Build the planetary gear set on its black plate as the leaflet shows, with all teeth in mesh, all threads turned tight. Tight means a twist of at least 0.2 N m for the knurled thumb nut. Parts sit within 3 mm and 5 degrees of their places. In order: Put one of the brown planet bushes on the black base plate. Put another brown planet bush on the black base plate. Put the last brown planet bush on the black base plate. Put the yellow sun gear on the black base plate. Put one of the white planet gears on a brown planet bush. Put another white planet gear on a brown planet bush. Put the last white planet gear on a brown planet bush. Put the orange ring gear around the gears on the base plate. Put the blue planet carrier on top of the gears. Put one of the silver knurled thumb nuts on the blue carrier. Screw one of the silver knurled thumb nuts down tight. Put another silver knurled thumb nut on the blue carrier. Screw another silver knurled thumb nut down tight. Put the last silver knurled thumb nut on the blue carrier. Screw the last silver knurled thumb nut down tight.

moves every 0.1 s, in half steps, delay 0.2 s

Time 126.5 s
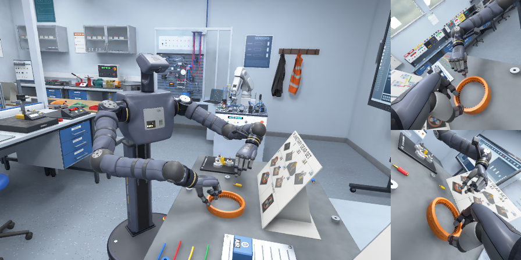C517 R520626444537593502576469558012t515527625i515566625m506543574r490540566l479539560e415595456 L550614471484596479553526580011t515472624i515434625m506456574r490460566l479461560e553597571

L499534485483526489500
L500532487486522490500
L498530490488516491500
L500528494492510495500
L501520497495506498500
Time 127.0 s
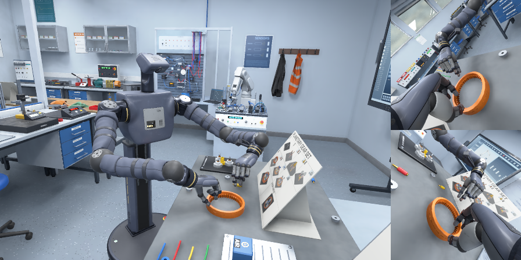C517 R520626444537593502576469558012t515527625i515566625m506543574r490540566l479539560e414595456 L550623467488594468573530561011t515472624i515434625m506456574r490460566l479461560e550600567

L502508499
hold
hold
R501508502 L501508502
R501516504 L503516503500502500500
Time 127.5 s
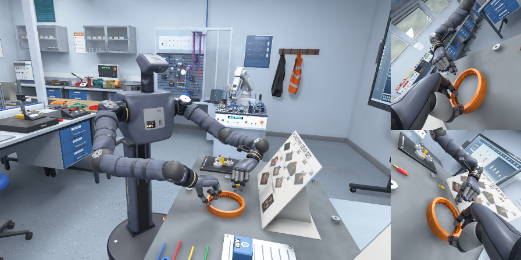C517 R520626444537593502576469558012t515527625i515566625m506543574r490540566l479539560e414595456 L550626466488593465576531557011t515472624i515434625m506456574r490460566l479461560e549601566

R502524506502502499500 L504524505
R502528506 L504528505
R502528506 L502528506
R501522502 L501522502
R500518500 L500518500
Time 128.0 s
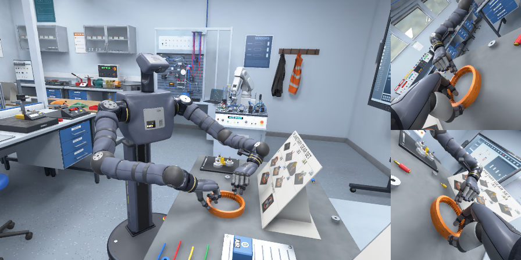C517 R521633445537593502576469557012t515527625i515566625m506543574r490540566l479539560e415598458 L551633467488593465576531557011t515472624i515434625m506456574r490460566l479461560e548603567

R500512500 L500514500
R501506502
L498502501
L498500501
hold
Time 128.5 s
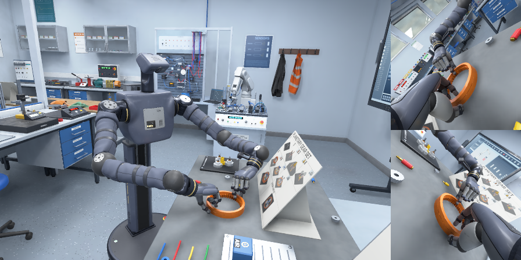C517 R521636445537593502576469557012t515527625i515566625m506543574r490540566l479539560e415599459 L551636467488593465576531557011t515472624i515434625m506456574r490460566l479461560e547604567

Rt500506500i500497500 Lt500496500i500503500
Ri500496500 Li500504500
Rt500506500i500496500 Lt500496500i500504500
Rt500501499i500496500 Lt500496500i501505500
Ri500496500 Li501505500
Rt500499500i500496500 Lt499497500i500505500
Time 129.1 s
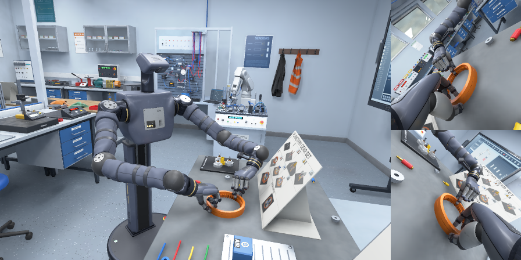C517 R521636445537593502576469557005t515533625i515562625m506543574r490540566l479539560e415599459 L551636467488593465576531557005t515468624i515438625m506456574r490460566l479461560e547604567

Rt500499500i500495500 Lt499496500i500505500
Rt500499500i500495500 Lt500498500i501505500
Rt500499500i500495500 Lt500501500i501506500
Ri501495500 Lt501496499i501504499
Rt501504499i501496498r500500499l500500499 Lt501491497i501508496m500500498r500500498l500499498
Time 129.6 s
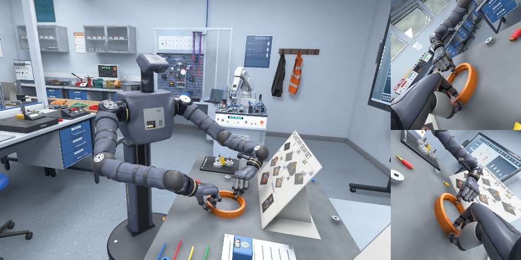C517 R521635445537593502576469557003t515532624i516556626m506543574r490540566l479539560e415599459 L551635468488593465576531557000t515465625i516444626m506456574r490460566l479461560e547604567

Rt501509498i502492496m500500497r500500497l500500498 Lt501487496i502511495m500500497r500500497l501500497
Rt501512497i502489495l501500497 Lm500500497r500500497l501500497
Rm500500497r500500497 Lt501488496i502512495m500500497r500500497l501499497
Rt501509498m500500497r500500497l501501497 Lm500500497r500500497l501500498
Rm500500497r500500497 Lt501489497m500500497r500500497l500500498
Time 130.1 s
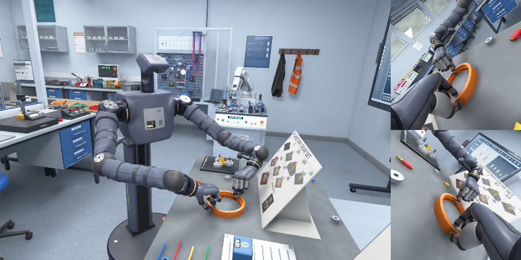C517 R521636445537593502576469557000t515534624i517554625m506543572r490540564l479539557e415599459 L551636467488593465576531557000t515463624i517444626m506456571r490460563l479461557e547604567

Rm500500497r500500497l500500498 Lm500500497r500500497l500500498
Rm500500497r500500497l500500498
Lm500500497r500499497l500499498
R500498500m500500497r500501497l500501498 L500496500
R498486501 L500484500m500500497l500499498
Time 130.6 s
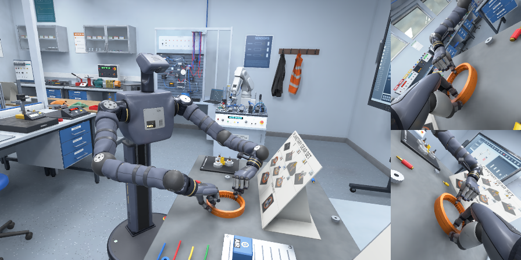C517 R521636445537593502576469557000t515535624i517554625m506544567r490540559l479540553e415599459 L551636468488593465576531557000t515463624i516445626m506456567r490460559l479460553e547604567

R498468501 L499468503e511488507
R496452506t501509497m500501498r499501499l500501499 L494452506m500499498r500499499l500499499e517482513
R490444514 L490442514e517486517
R478448527 L478446527
R468458539r500502499e452484485 L468458539r499498499
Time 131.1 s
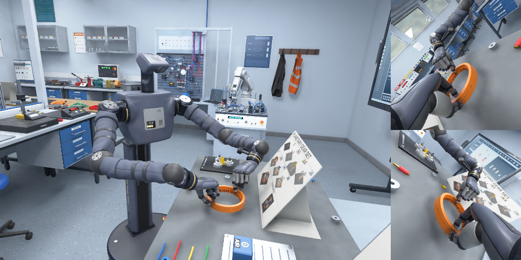C517 R520626446537593502576469557000t515534624i517554625m506545564r490541557l478542552e413596456 L550626469488593465576531557000t515463624i516444626m506455563r490459557l478458551e550601569

R460466549 L462466548
R458468549 L461468550
R461474546 L464474547
R466476542 L466476542
R472480534 L472480536
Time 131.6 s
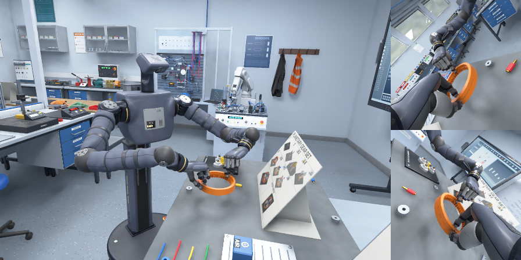C517 R510616459537593501576469557000t515535624i517554625m506545563r490543556l478542551e399593454 L540616481489593465576531557000t515463624i516444626m506455563r490457556l478458551e554604582

R480484526 L480486526
R488492515 L490492514
hold
L500500500
hold
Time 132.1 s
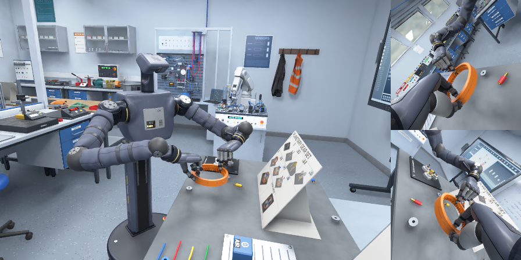C517 R505613465537593502576469557000t515535624i517554625m506545563r490543556l478542551e394592453 L535613487488593465576531557000t515463624i516444626m506455563r490457556l478458551e555604588

hold
B500500508
B500500521
R503500501 B500500536
L504500505 B500500549
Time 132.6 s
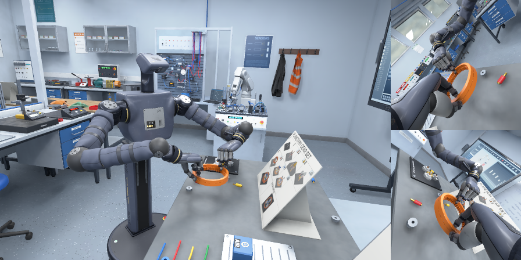C517 R508613466537593503574469559000t515535624i517554625m506545563r490543556l478542551e398592452 L537613490489593465575531559000t515463624i516444626m506455563r490457556l478458551e554604591

R503498503 B500500559
R501498504 L501498504 B500500566
B500500570
B500500571
B500500567
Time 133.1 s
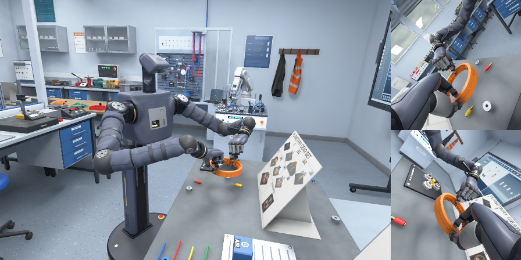C517 R532613488535593511559469574000t515535624i517554625m506545563r490543556l478542551e428592449 L555613517497593464559531574000t515463624i516444626m506455563r490457556l478458551e549604620

B500500561
B500500552
B500500541
B500500527
R499500496 L499500496 B500500512
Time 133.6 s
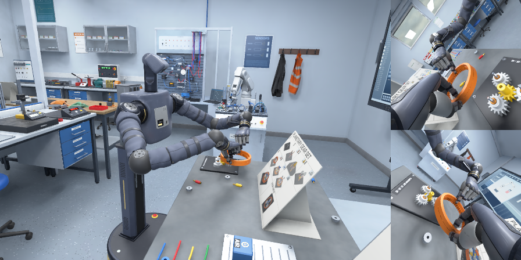C517 R550613513532593518541469586000t515535624i517554625m506545563r490543556l478542551e457592452 L566613547505593464542531585000t515463624i516444626m506455563r490457556l478458551e537604645

R498500494 L498500494
hold
hold
hold
hold
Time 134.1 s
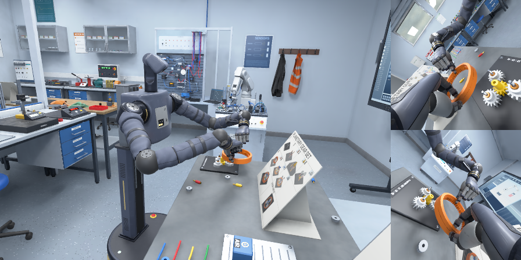C517 R551613515531593519540469586000t515535624i517554625m506545563r490543556l478542551e459592452 L566613549506593464540531586000t515463624i516444626m506455563r490457556l478458551e536604647

R493500511500498500500 L490500512500496500500
R487500522502494499500 L477500525500494500500
R478502533500490500500 L468500539500490500500
R475502541500488500500 L460502549500488500500
R474504546500486500500 L455504552500486500500
